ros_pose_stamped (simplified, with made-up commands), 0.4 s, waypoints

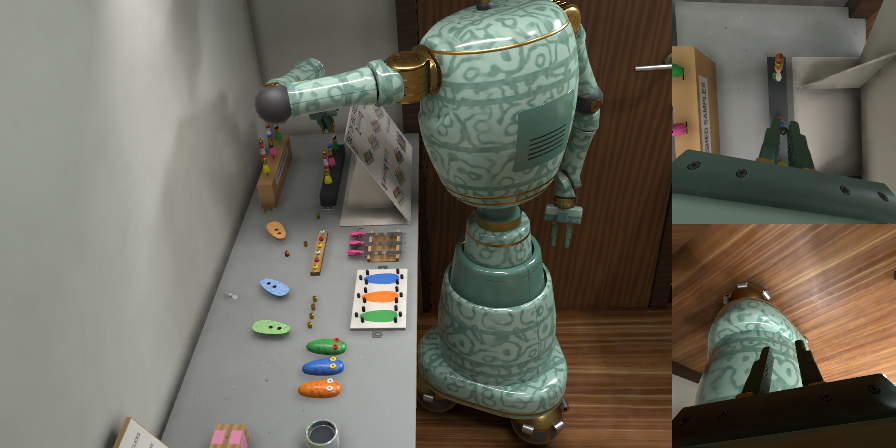R 52 -325 470, -23 30 -93, -80 -60 1, 30. L 419 277 975, 22 -29 -93, -79 -61 0, 11. Base. Camera -1175 1123 1866, 73 -38 -56, -53 -84 -11
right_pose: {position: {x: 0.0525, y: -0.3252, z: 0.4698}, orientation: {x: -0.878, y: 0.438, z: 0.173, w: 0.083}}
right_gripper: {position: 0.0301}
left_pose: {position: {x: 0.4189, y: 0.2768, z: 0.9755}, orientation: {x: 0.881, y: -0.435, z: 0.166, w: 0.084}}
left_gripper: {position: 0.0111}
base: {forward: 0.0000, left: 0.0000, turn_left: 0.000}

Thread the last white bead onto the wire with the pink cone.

left_pose: {position: {x: 0.4194, y: 0.2768, z: 0.9651}, orientation: {x: 0.881, y: -0.435, z: 0.167, w: 0.084}}
left_gripper: {position: 0.0000}
base: {forward: -0.0001, left: -0.0002, turn_left: 0.000}
